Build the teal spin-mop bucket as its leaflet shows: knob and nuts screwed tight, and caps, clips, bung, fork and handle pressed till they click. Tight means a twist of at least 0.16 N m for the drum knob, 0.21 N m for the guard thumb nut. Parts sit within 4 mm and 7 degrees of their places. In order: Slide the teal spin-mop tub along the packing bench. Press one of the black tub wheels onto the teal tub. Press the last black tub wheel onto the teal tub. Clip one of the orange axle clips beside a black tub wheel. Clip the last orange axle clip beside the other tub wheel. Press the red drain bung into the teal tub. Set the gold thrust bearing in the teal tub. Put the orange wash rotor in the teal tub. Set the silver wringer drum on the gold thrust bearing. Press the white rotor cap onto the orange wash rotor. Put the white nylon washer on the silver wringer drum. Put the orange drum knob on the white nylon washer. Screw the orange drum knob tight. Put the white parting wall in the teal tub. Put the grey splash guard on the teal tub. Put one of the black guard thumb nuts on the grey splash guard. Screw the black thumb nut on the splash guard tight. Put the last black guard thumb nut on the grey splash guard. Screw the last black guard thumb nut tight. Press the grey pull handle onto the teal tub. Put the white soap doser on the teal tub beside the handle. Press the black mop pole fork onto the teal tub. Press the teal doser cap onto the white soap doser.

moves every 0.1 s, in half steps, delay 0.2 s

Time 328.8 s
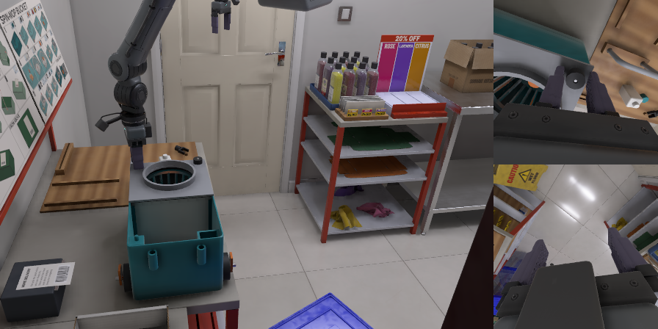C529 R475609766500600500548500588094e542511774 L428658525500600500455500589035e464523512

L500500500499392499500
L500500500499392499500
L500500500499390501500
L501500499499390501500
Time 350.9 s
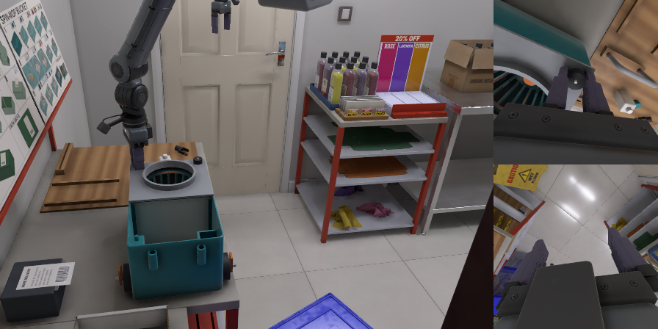C529 R475609766500600500548500588094e542511774 L429659525499600500464499593025e464524513

L500500500499558499500
L500500500499558499500
L500500500499556499500
L500500500497542500500
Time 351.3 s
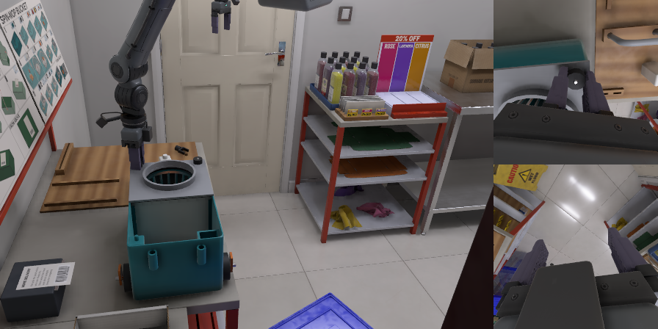C529 R475609766500600500548500588094e542511774 L429659525499600501512499599025e464524513

L500500500497528500500
L500500500497520500500
L500500500497518500500
L500500500497520500500
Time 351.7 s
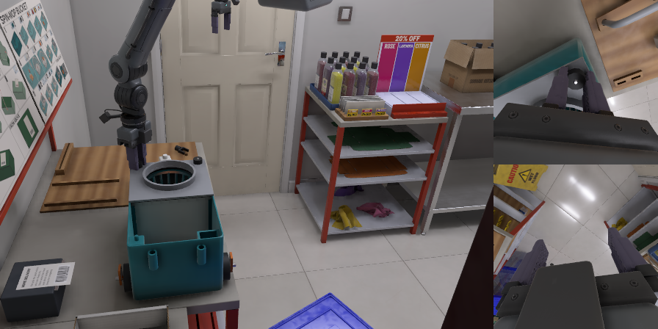C529 R475609766500600500548500588094e542511774 L429659525500600501544499590025e464524513

L500500500497522500500
L500500500497536500500
L500500500497550500500
L500500500497556500500
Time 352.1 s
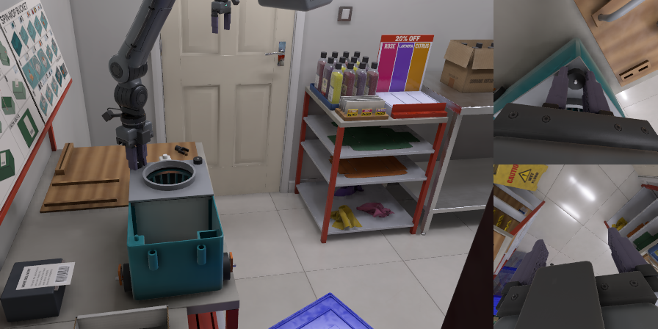C529 R475609766500600500548500588094e542511774 L429659525500600501557500582025e464524513

L500500500497556500500
L500500500499544501500
L500500500500530500500
L500500500500490500500
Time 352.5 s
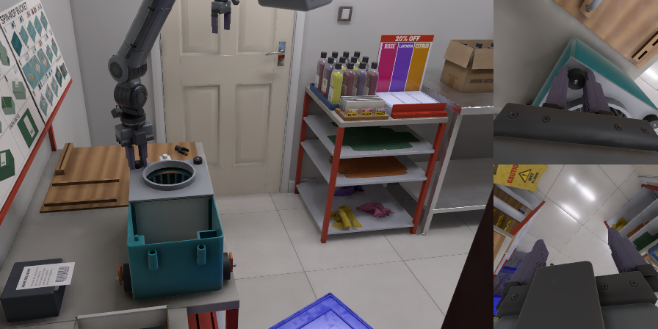C529 R475609766500600500548500588094e542511774 L429659525500600500585500553025e464524513

hold
L500500500500492500500
hold
hold
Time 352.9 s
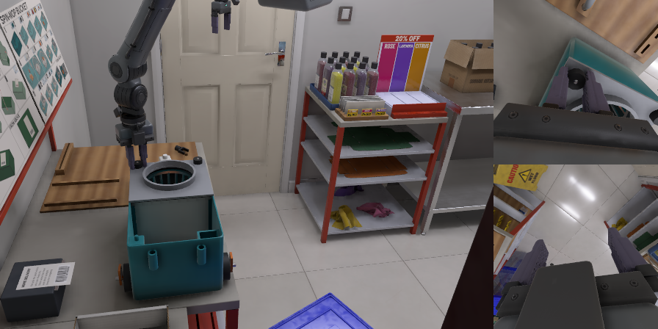C529 R475609766500600500548500588094e542511774 L429659525500600500586500550025e463524513

L500500500500518500500
L500500500500538500500
L500500500500548500500
L500500500500546500500
L500500500500532500500
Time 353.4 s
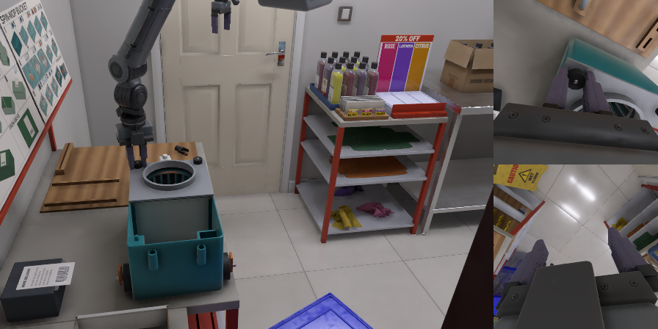C529 R475609766500600500548500588094e542511774 L428659525500600500592500539025e464524513

hold
hold
L500500500500504500510
hold
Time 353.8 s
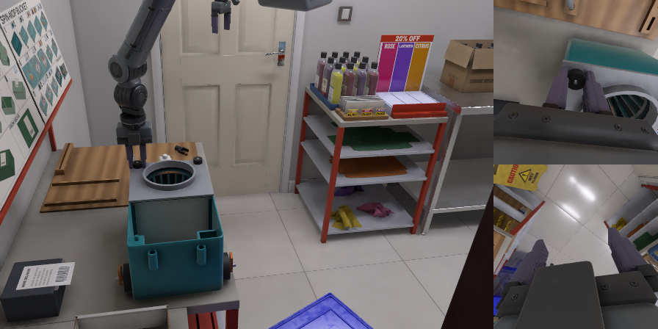C529 R475609766500600500548500588094e542511774 L428659525500600500598500520025e464524513

hold
hold
hold
hold
hold
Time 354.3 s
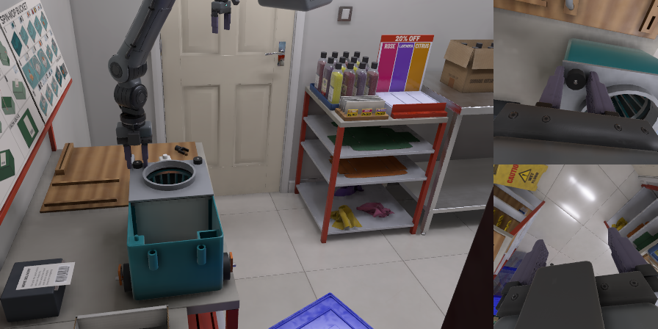C529 R475609766500600500548500588094e542511774 L428659525500600500598500519035e463524513

hold
L500480500
L500462500500498500500
L499460501500490500500
L498470507500480500500
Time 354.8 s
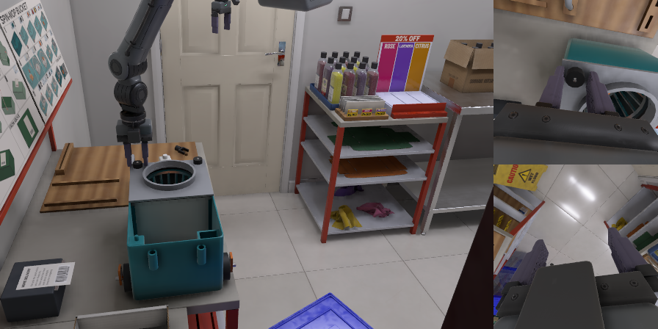C529 R475609766500600500548500588094e542511774 L428656525500600500598500518035e463522513

L497484511500474500500
L495494510500472500500
L495500512503472500500
L495502512501472501500
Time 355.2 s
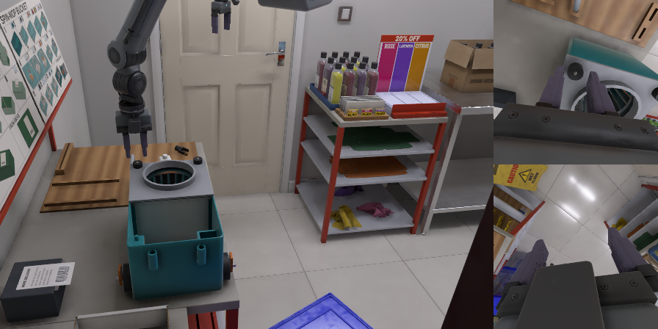C529 R475609766500600500548500588094e542511774 L428651527500600500594500534035e463516513

L495502510500472500500
L495502510500472500500
L495500510500472500500
L497500511500474500500
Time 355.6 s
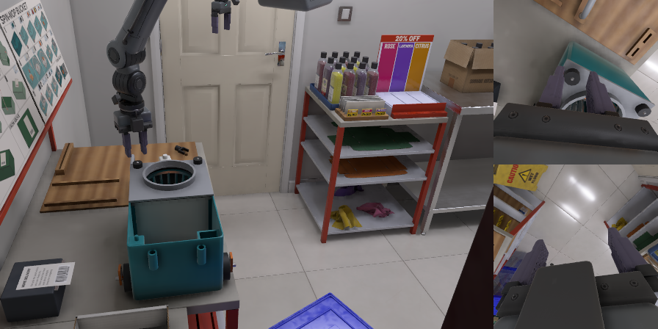C529 R475609766500600500548500588094e542511774 L427651529500600501585500553035e463517513

L497500511501474501500
L497502511501472501500
L495502510500472500500
L495500510500474500500
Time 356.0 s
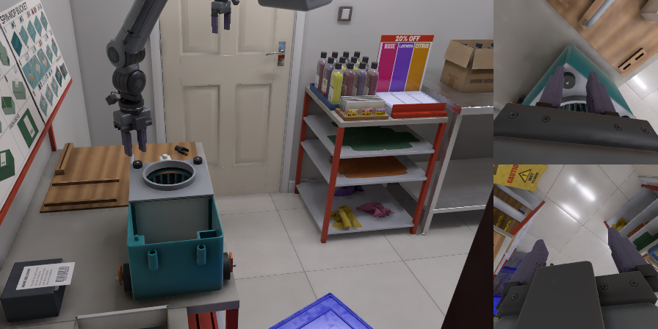C529 R475609766500600500548500588094e542511774 L426651532499600501571500570035e463518513

L495500510500474500500
L495500510500474500500
L494502511499474501500
L497502511499474501500
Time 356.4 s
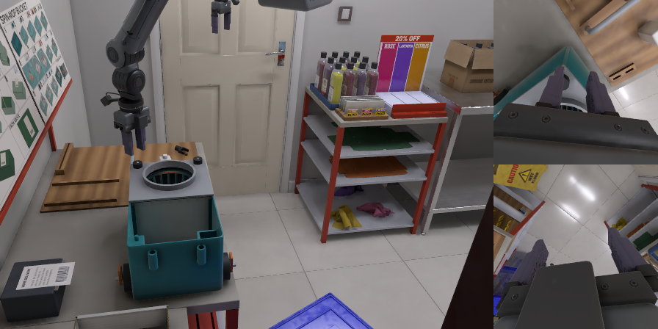C529 R475609766500600500548500588094e542511774 L425651534499600501555500583035e463519513

L497500511500474500500
L495500510500474500500
L495502510501474501500
L498502510501472501500
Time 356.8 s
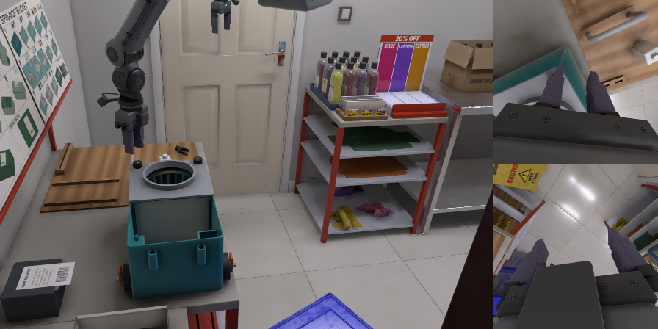C529 R475609766500600500548500588094e542511774 L424651536498600500537501593035e463521513

L497500511500470500500
L495500512500468500500
L494504514500466500500
L494506514499466501500
